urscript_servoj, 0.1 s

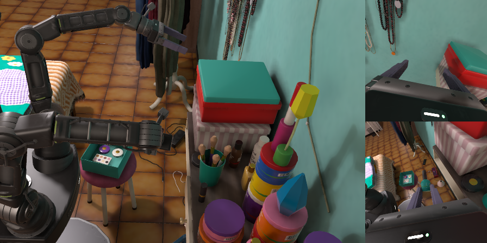R joints -72 17 -69 91 38 78 98, 485 -19 1187, 9 66 -74, 98 -18 -4, 26. L joints 17 -16 2 95 15 33 147, 570 393 1338, 93 -2 -37, 0 -100 6, 109. Torso joints 532. Camera 487 -825 1982, 7 75 -65, 100 -2 8
servoj([-1.2606, 0.3045, -1.2098, 1.5919, 0.6683, 1.3532, 1.7080]) # right
rq_move(195) # right
servoj([0.2945, -0.2731, 0.0396, 1.6568, 0.2597, 0.5690, 2.5717]) # left
rq_move(3) # left
set_torso([0.532])

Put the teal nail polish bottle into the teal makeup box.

servoj([-1.0772, 0.3764, -0.9564, 1.5253, 0.6787, 1.4036, 1.6316]) # right
rq_move(253) # right
servoj([0.2941, -0.2724, 0.0395, 1.6553, 0.2601, 0.5707, 2.5715]) # left
